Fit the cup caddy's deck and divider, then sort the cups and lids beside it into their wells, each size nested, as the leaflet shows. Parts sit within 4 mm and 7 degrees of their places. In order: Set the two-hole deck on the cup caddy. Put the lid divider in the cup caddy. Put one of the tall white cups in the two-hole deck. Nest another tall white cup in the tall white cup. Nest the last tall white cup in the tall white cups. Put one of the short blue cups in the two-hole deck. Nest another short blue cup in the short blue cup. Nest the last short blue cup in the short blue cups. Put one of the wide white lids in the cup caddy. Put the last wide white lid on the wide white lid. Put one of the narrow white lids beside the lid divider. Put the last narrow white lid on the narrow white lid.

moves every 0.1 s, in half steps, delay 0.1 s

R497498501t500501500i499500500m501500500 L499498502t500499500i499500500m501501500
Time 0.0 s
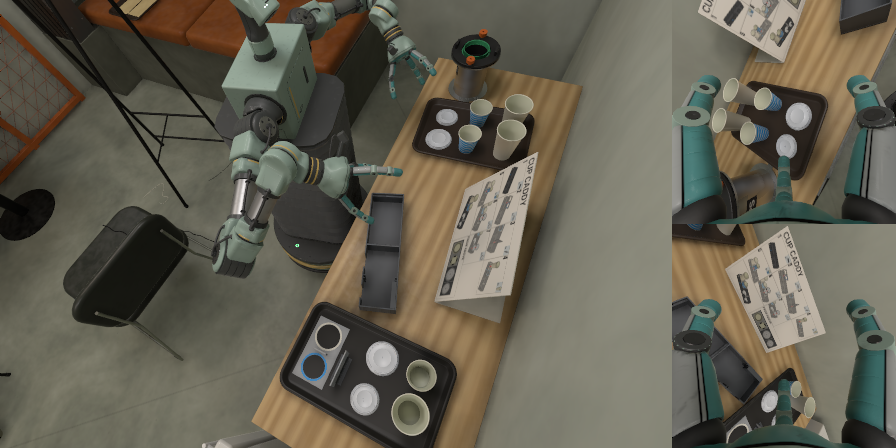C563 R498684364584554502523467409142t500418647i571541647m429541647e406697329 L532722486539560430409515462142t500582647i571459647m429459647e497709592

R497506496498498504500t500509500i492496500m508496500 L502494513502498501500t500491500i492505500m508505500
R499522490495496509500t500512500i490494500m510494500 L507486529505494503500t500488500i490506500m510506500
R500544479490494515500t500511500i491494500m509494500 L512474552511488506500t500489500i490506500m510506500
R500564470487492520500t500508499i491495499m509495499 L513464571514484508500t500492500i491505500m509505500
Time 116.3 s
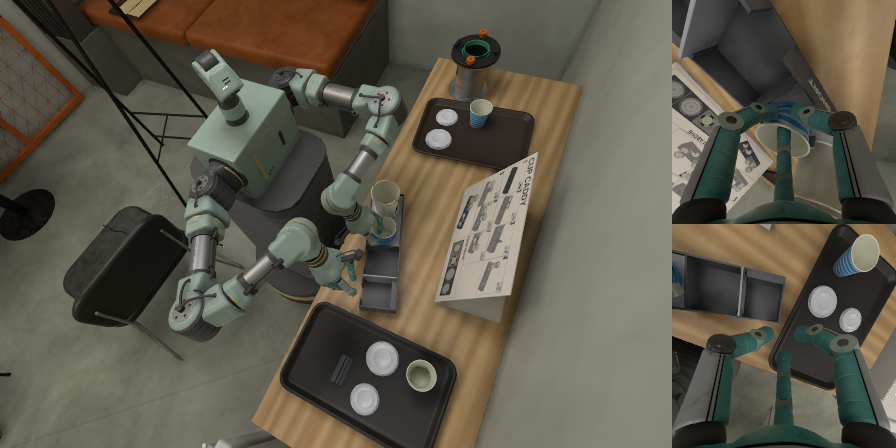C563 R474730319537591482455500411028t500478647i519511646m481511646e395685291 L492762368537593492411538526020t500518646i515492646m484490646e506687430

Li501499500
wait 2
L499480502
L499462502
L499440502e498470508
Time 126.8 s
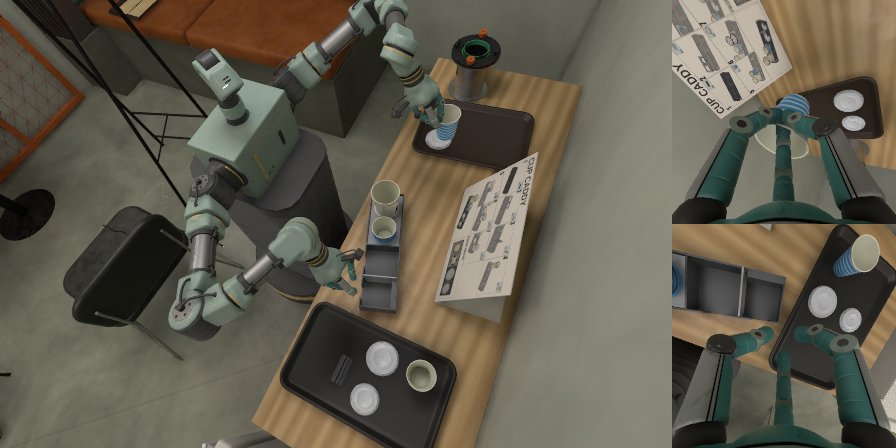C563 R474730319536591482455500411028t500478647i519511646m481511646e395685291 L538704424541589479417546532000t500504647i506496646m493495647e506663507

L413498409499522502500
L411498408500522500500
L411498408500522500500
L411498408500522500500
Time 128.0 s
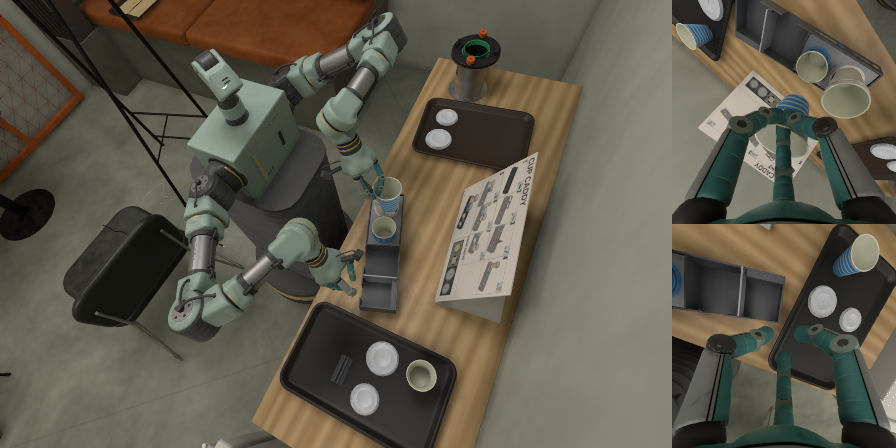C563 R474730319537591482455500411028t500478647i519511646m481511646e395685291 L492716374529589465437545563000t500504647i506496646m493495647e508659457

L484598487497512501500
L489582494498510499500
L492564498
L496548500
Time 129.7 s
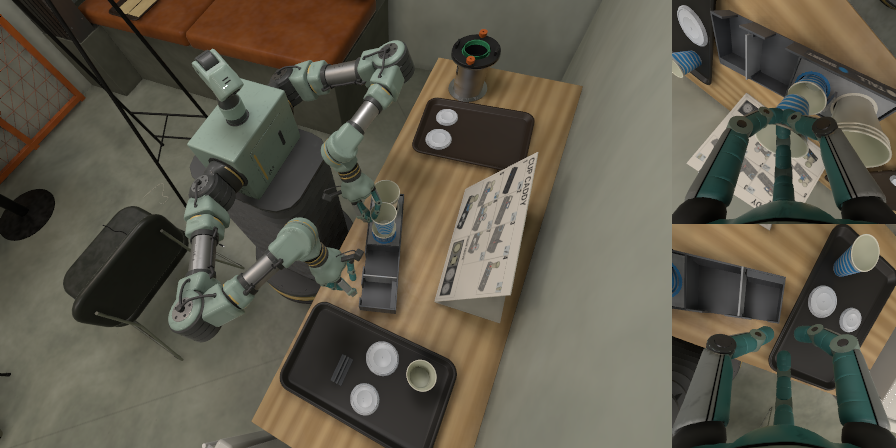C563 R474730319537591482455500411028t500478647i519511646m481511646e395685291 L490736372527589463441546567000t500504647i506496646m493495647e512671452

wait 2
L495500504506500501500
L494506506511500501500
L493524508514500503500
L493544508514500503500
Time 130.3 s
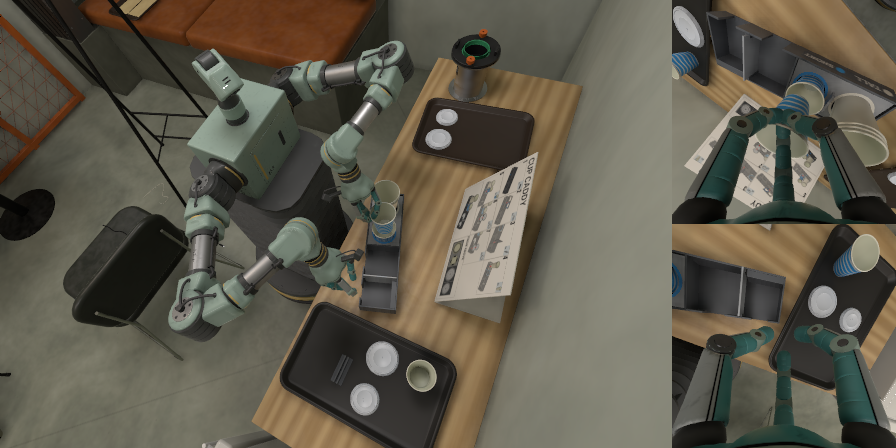C563 R474730319537591482455500411028t500478647i519511646m481511646e395685291 L490737373526590466441543568000t500504647i506496646m493495647e511671451

L494562506
L497568505504500500500
L498560504
L498548504
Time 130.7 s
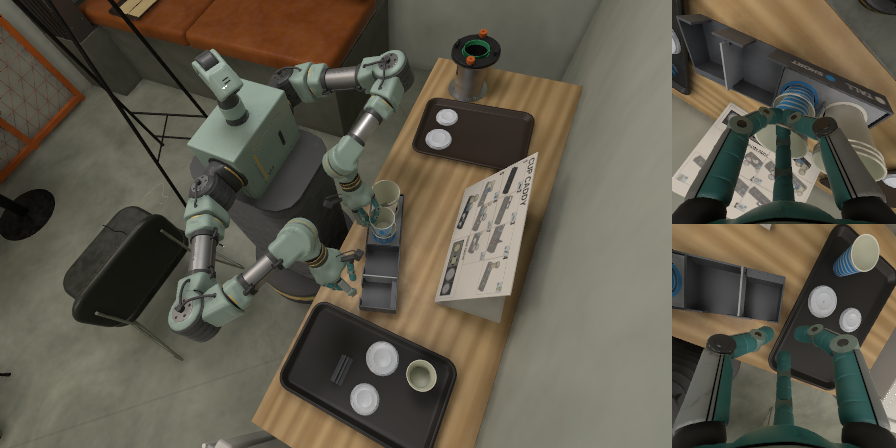C563 R474730319537591482455500411028t500478647i519511646m481511646e395685291 L489747373525593472440538571000t500504647i506496646m493495647e512675447

L498536504
L498530504
L498518504
Lt500490494i488507492m513509492
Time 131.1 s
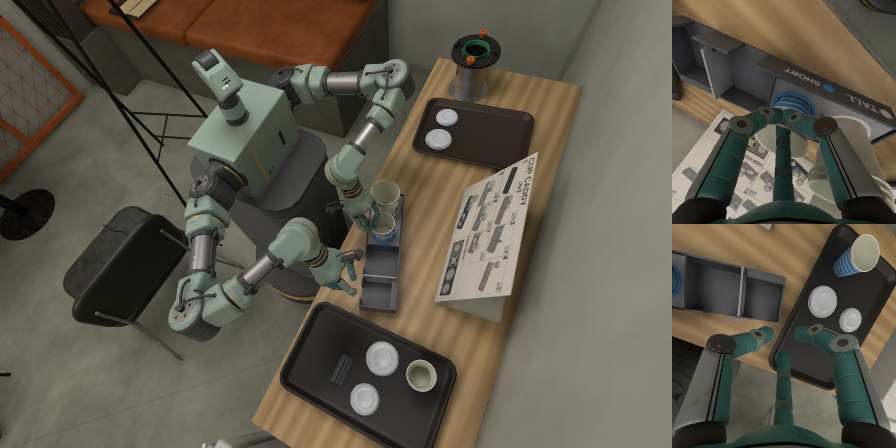C563 R474730319537591482455500411028t500478647i519511646m481511646e395685291 L489755374525593472440538571000t500504647i506496646m493495647e512681445

Lt500496499i496503498m504503498
L499496502t500501500i501500500m499500500
Lt500502500i502499500m498499500
Lt500503499i502498499m498499499
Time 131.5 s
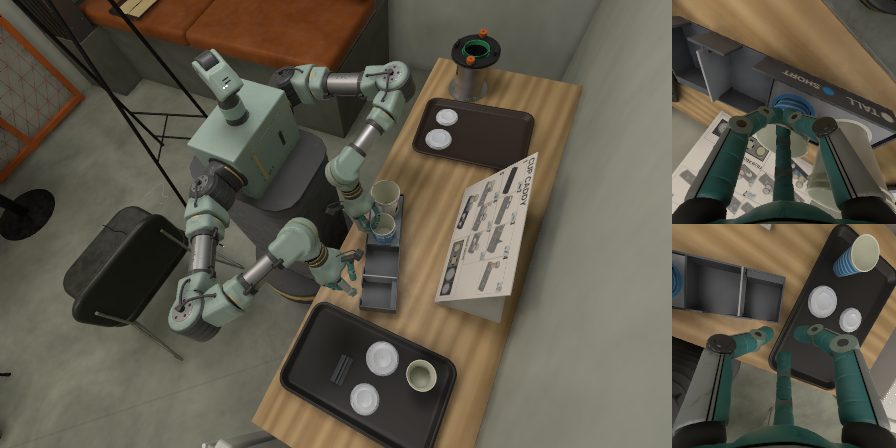C563 R474730319537591482455500411028t500478647i519511646m481511646e395685291 L489757374525593472440538571000t500505647i507495647m492494647e513681445

Lt500504499i503498499m497498499
Lt500513500i510495500m490495499
Lt500512500i508496500m491496500
Lm494497500
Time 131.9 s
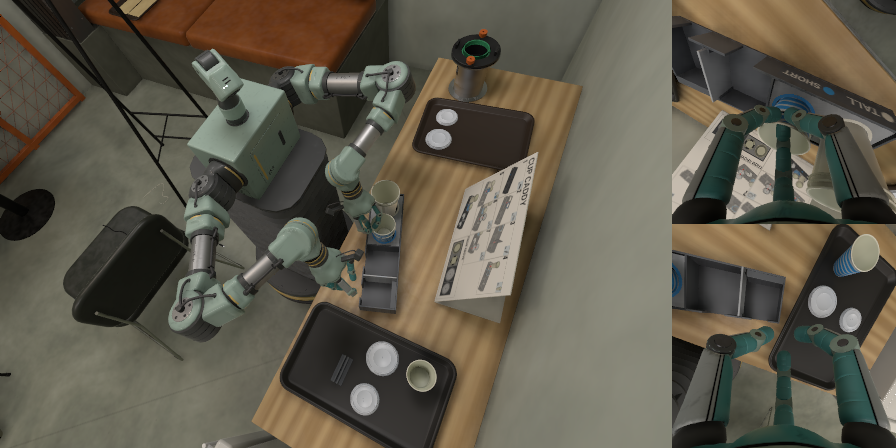C563 R474730319537591482455500411028t500478647i519511646m481511646e395685291 L489756373525593472440538571014t500514647i513492646m486491646e513681445

hold
hold
L498496504
L498494504
L498492504
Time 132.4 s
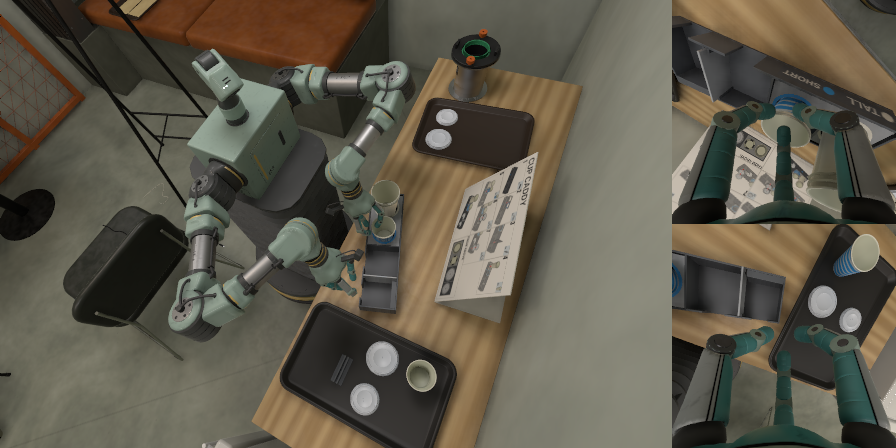C563 R474730319537591482455500411028t500478647i519511646m481511646e395685291 L489756373525593472440538571024t500520646i517490646m482490646e513681445

hold
L499494502
hold
hold
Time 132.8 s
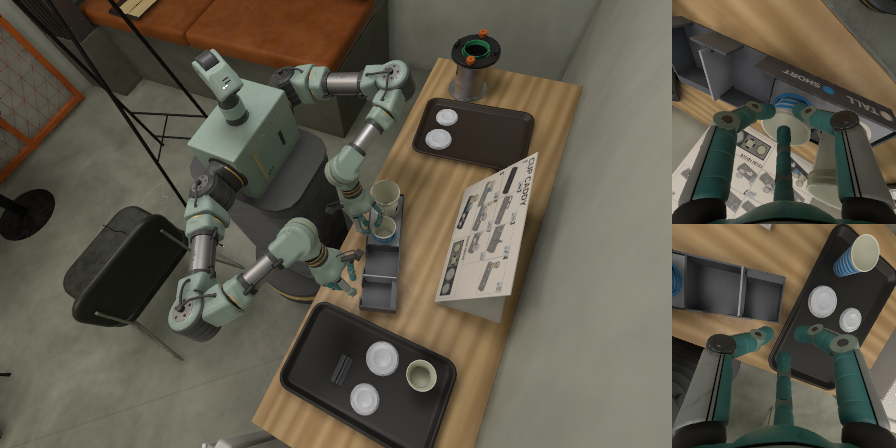C563 R474730319537591482455500411028t500478647i519511646m481511646e395685291 L489756374525593472440538571024t500520646i517490646m482490646e512681445

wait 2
R509502489500504500500t500499500m499501500 L498482504
R518506471501510498500 L498466504t500502500i502499500m498499500
R531512451502516496500 L501446503e495476509
R539514437503520495500 L502434505500498500500
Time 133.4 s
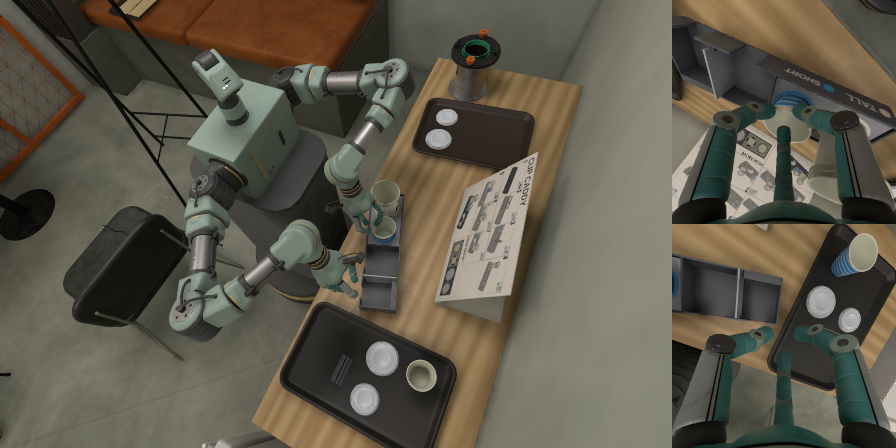C563 R476731316536591481453500412029t500478647i519511646m480511646e395686291 L489753374525593472440538571025t500520646i517490646m482489646e512679446

R548520421504524493500 L507422516499490502500
R555522412505526491500 L517416528496480503500
R559526405505528491500 L535426553494470503500
R563526402505530491500 L550442575493466505500
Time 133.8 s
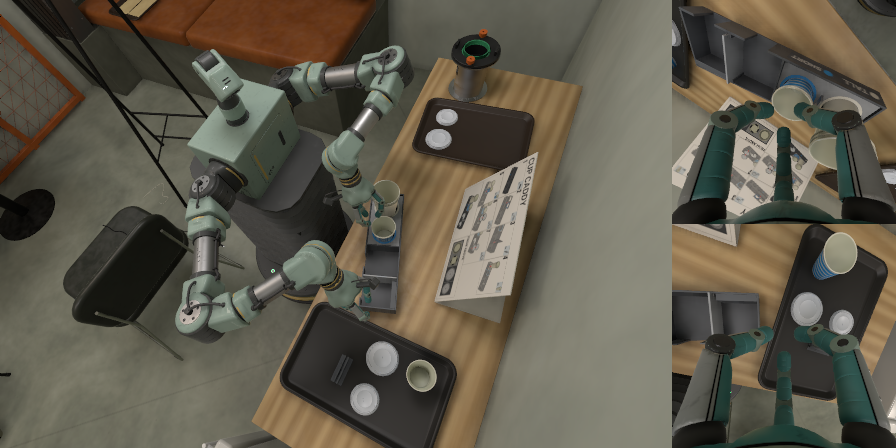C563 R484735302537591479441505419029t500477647i519511646m480512647e397690291 L490740375526592472436538567028t500522646i519489646m481489646e511671450

R561526401505532491500 L562462596493464505500
R563524402503530490500 L566478600493464505500
R561524401503530490500 L567490603493464505500
R561524401503530490500 L568494601494466503500
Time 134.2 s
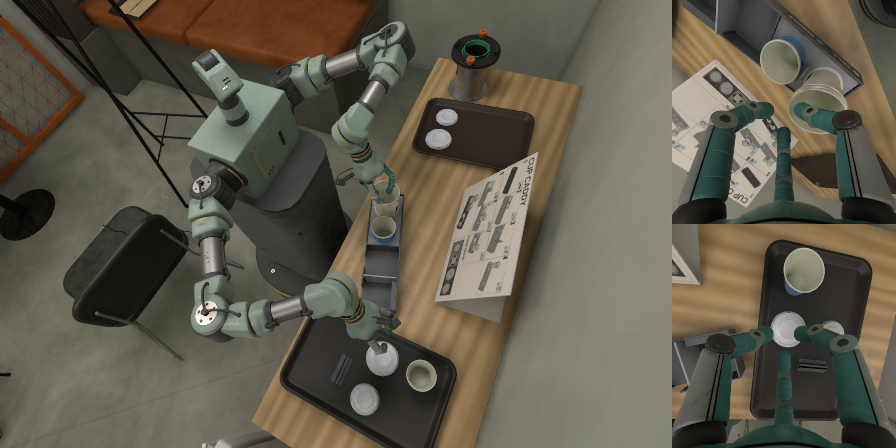C563 R497741282537590475426512434029t500477647i519511646m480512647e406695292 L502732393529592474421539547028t500522646i519489646m481489646e514668474

R557526408505528491500 L568494601492466502500
R551524421504526493500 L567494603494466503500
R538530439501520494500 L567496603494466503500
R525536459500514496500 L567494603494468503500
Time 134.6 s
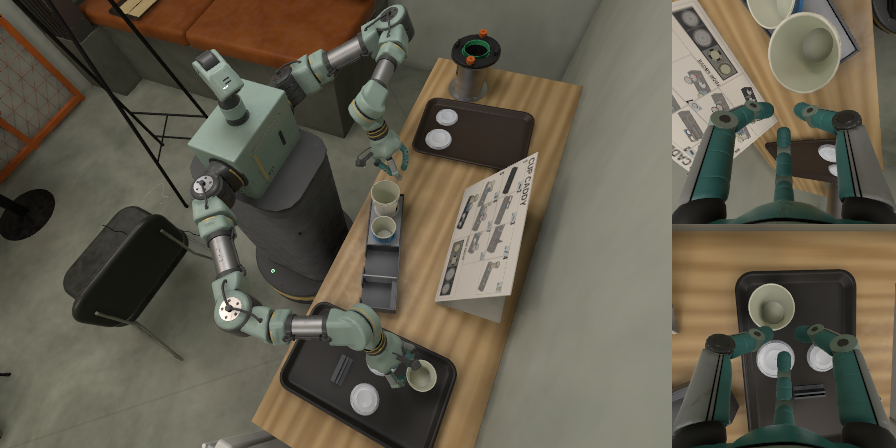C563 R506745266536589472417517447029t500477647i519511646m480512647e415698295 L514731409532592476413539529028t500522646i519489646m481489646e514671490

R513538480 L567496603494466503500
R506536494 L564494599494466503500
R500522500 L558494589494468503500
L550494575494472503500
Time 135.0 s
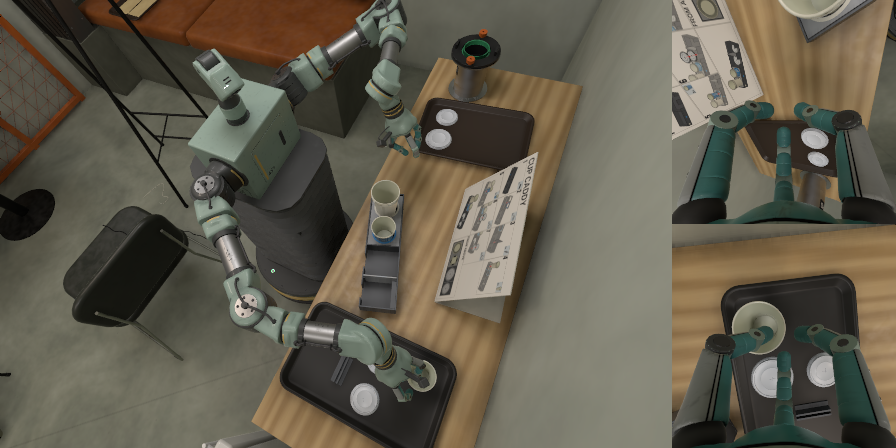C563 R510753260536589470414518452029t500477647i519511646m480512647e421703297 L528731429535591480407537506028t500522646i519489646m481489646e509676514

L535498553495476502500
L522498535497482501500
L509498516
L503498506500496500500
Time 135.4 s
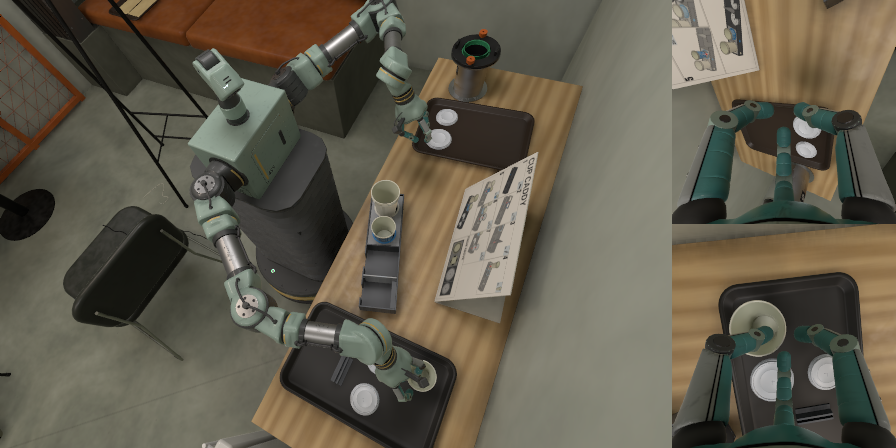C563 R510754260536588470414518452029t500477647i519511646m480512647e420703297 L534731438536591481407535493028t500522646i519489646m481489646e507678519

hold
hold
L497496501
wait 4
L496498498
hold
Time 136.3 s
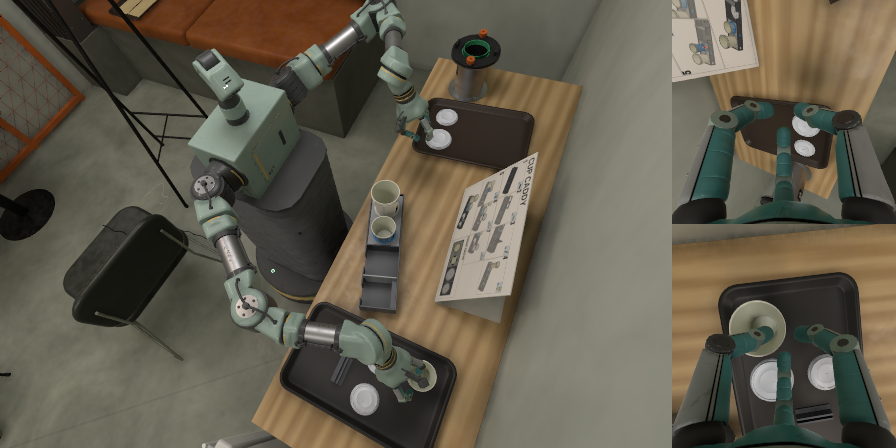C563 R510754260536588470414518452029t500477647i519511646m480512647e420703297 L535731439536591482407535491028t500522646i519489646m481489646e506678520

hold
hold
R496508503
R496520503501500498500
R496530503
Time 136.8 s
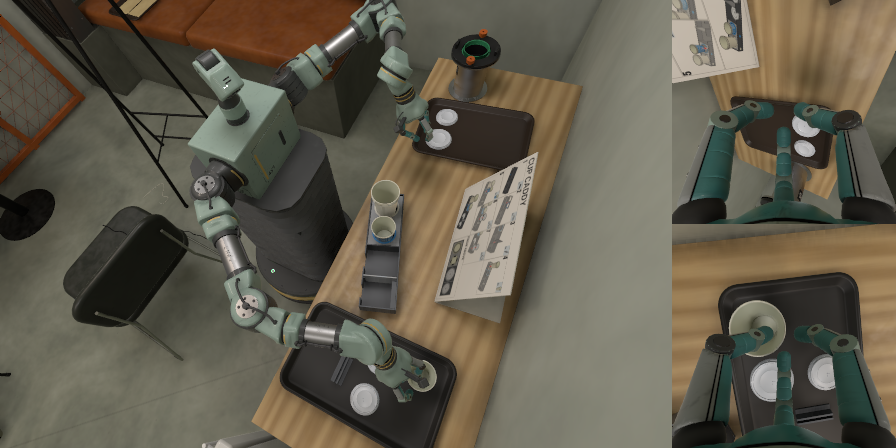C563 R510754260536588470414518452029t500477647i519511646m480512647e420703297 L534731438536591482407535491028t500522646i519489646m481489646e507678519

R497530501
R497528501
R497524501
hold
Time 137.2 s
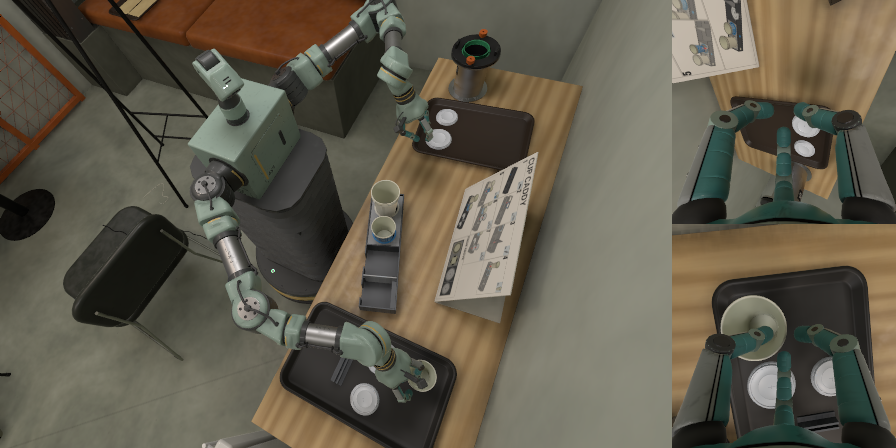C563 R510760260536588470414519452029t500477647i519511646m480512647e420706297 L534731438536591482407535491028t500522646i519489646m481489646e507678519

R499504502
hold
Rt500504500i497498500m503498500
Rt500505500i496498500m504497500
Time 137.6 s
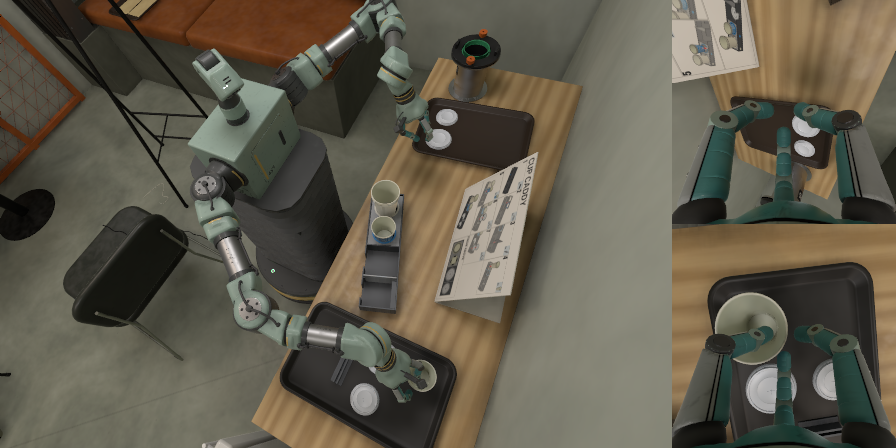C563 R510763260536588470414519452029t500477647i519511646m480512647e420708297 L534731438536591482407535491028t500522646i519489646m481489646e507678519

Rt500505500i496498500
Rt500505500i496498500m504497500
Rt500505500i496498500m504498500
Rt500505500i496498500m505498500
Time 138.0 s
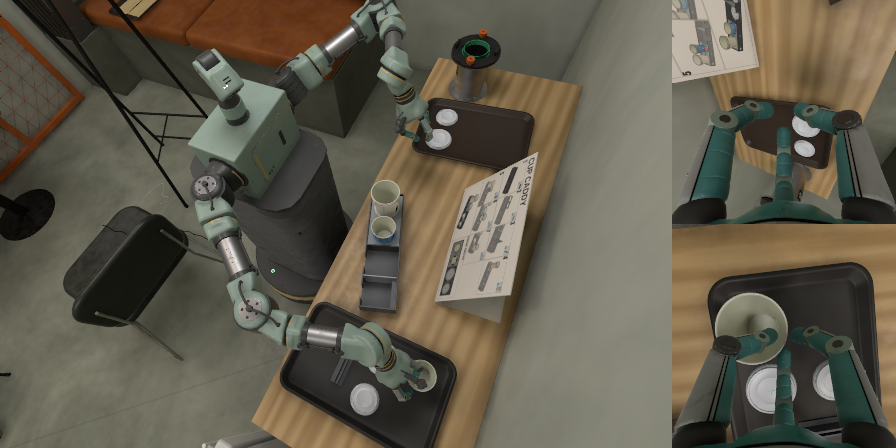C563 R510763260536588470414519452017t500485647i514508647m485508647e420708297 L534731438536591482407535491028t500522646i519489646m481489646e507678519

Rt500505500i496497500m505498500
Rt500505500i496497500m505497500
Rt500505500i496497500m505497500
Rt500505500i495498500m505497500
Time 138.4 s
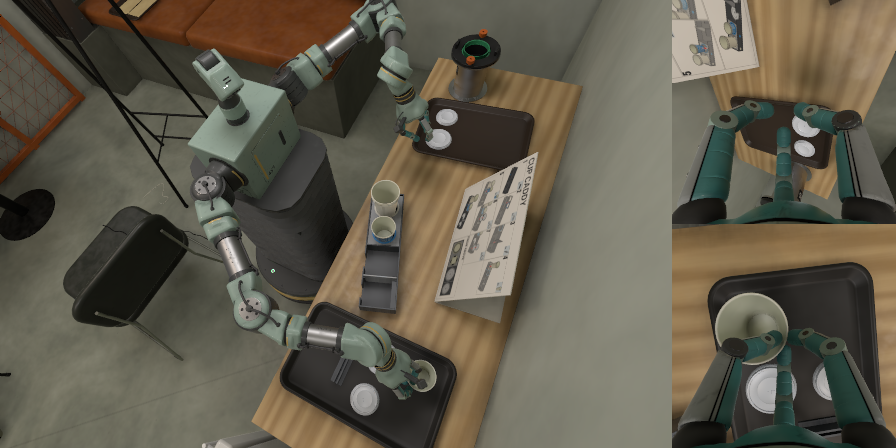C563 R510763260536588470414519452007t500490647i510506647m490506647e420708297 L534731438536591482407535491028t500522646i519489646m481489646e507678519

Rt500505500i495498500m505497500
Rt500500499i495497499m501499499
Rt500504498i496497497m504497497
R496498503t500509495i491493493m510493493
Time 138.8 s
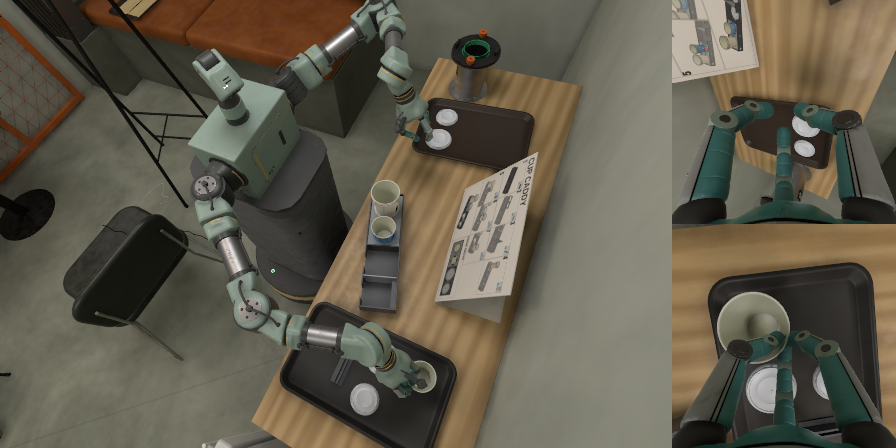C563 R510762260536588470414519452001t500491647i507505647m492505647e420708297 L534731438536591482407535491028t500522646i519489646m481489646e507678519

Rt500514492i486491489m516490489
Rt500514492i485491489m516490489
hold
hold
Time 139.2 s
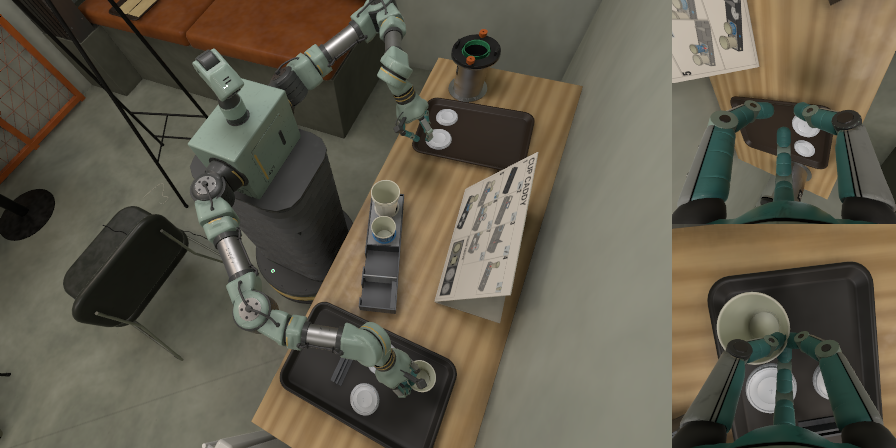C563 R510763260536588470414519452000t500493646i505504646m494504646e420708297 L534731438536591482407535491028t500522646i519489646m481489646e507678519

R497482501
R498466504
R496450511
R495446525500496500500
R491454550500490500500
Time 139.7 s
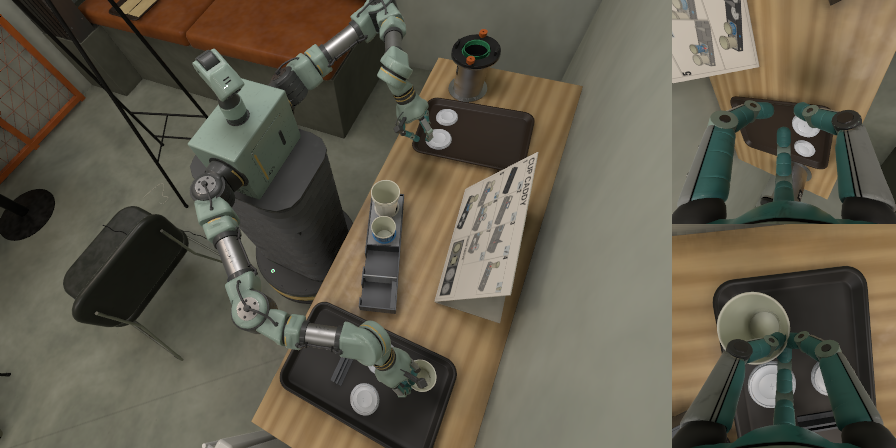C563 R509757261536588470414519452000t500493646i505504646m494504646e419704297 L534731438536591482407535491028t500522646i519489646m481489646e507678519

R488462576500484500500
R484470596500478500500
R483472609500476500500
R480474615502476501500
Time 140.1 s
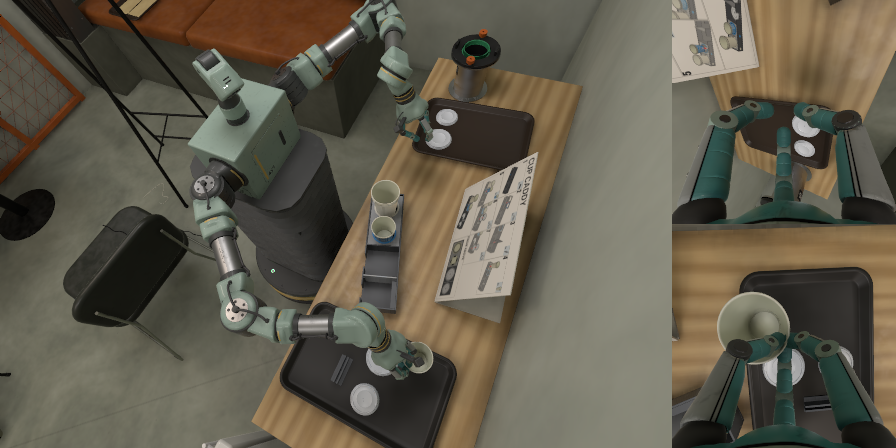C563 R508751273539588473419519444000t500493646i505504646m494504646e414701295 L534731438536591482407535491028t500522646i519489646m481489646e507678519

R481472617502474501500
R481472617502474501500
R483472618500474500500
R483472618500474500500
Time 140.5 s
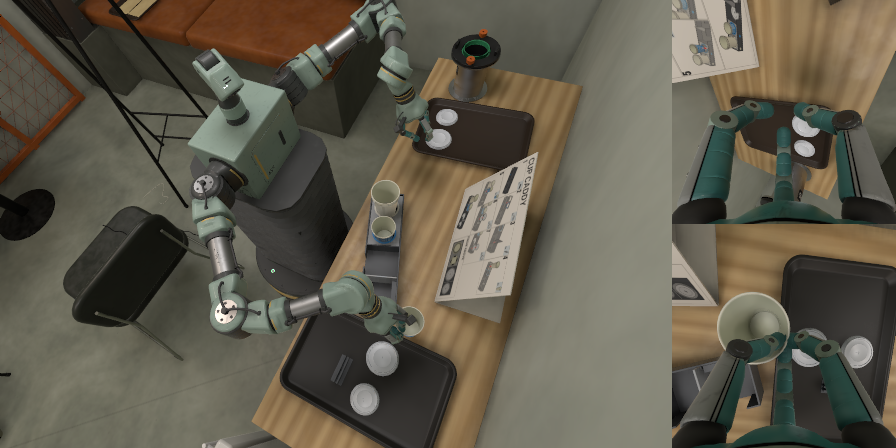C563 R505746294543588480429519432000t500493646i505504646m494504646e411699293 L534731438536591482407535491028t500522646i519489646m481489646e507678519

R481472617500474500500
R481472617502474501500
R482472616502474501500
R484472617502474501500
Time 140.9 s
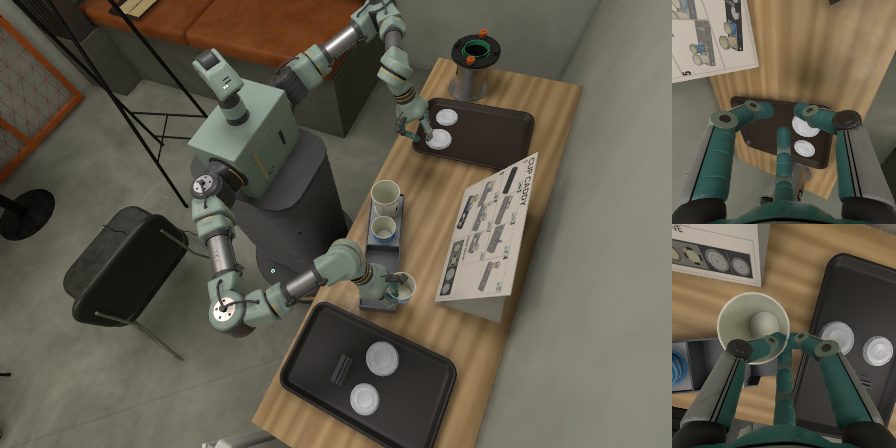C563 R502742316546588487441519422000t500493646i505504646m494504646e412696294 L534731438536591482407535491028t500522646i519489646m481489646e507678519

R481472617502474501500
R483472618500474500500
R482472616500476500500
R483474614500476500500
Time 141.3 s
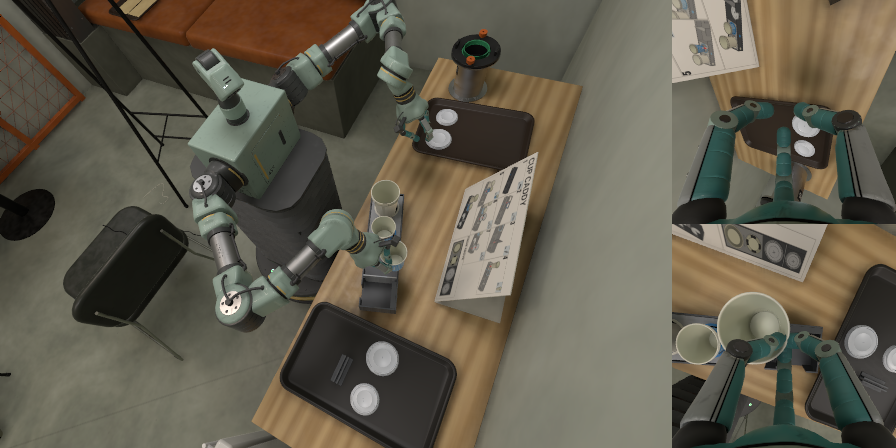C563 R500737337547588494454519413000t500493646i505504646m494504646e418692297 L534731438536591482407535491028t500522646i519489646m481489646e507678519

R484474608502476501500
R484480596502478501500
R485486581502482501500
R490502556500488500500
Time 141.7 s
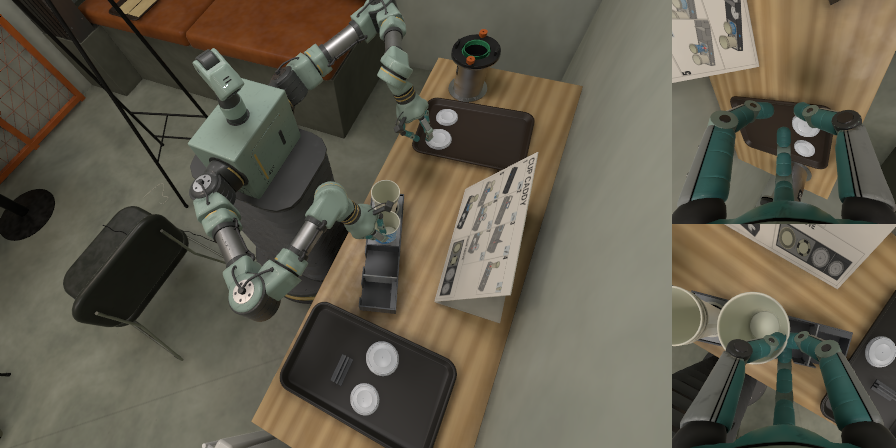C563 R497733357547588501467519407000t500493646i505504646m494504646e426689302 L534731439536591482407535491028t500522646i519489646m481489646e507678519

R493514530500492500500
R496516511
hold
hold
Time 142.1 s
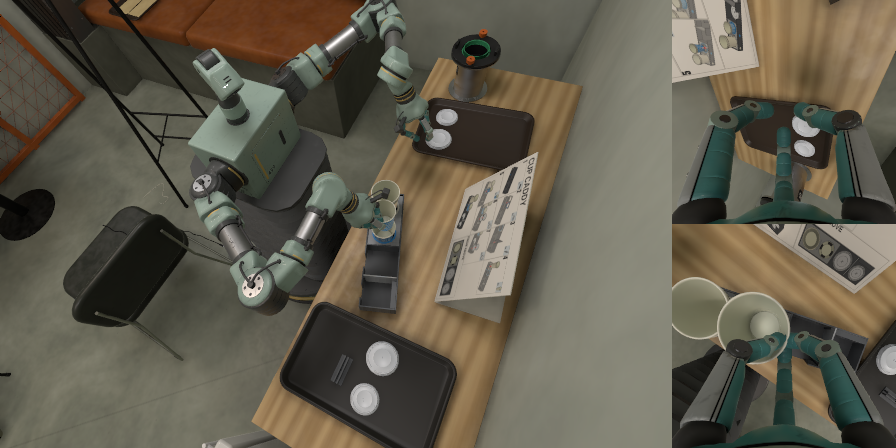C563 R496735365547588504473519405000t500493646i505504646m494504646e430689304 L534731439536591482407535491028t500522646i519489646m481489646e507678519

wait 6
R496498498
hold
R496498498
hold
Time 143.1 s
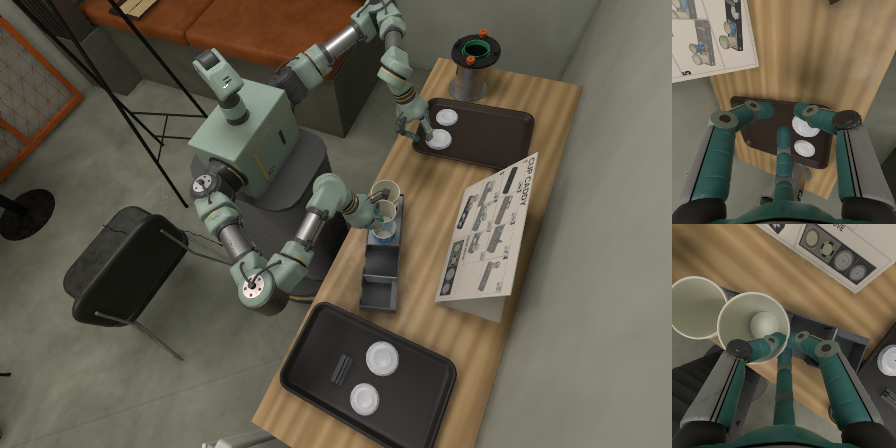C563 R496735365547588504473519405000t500493646i505504646m494504646e430689304 L534731439536591482407535491028t500522646i519489646m481489646e507678519

hold
R497502501500500504500
R496512503502500508500
R496534503501500510500
R497556501
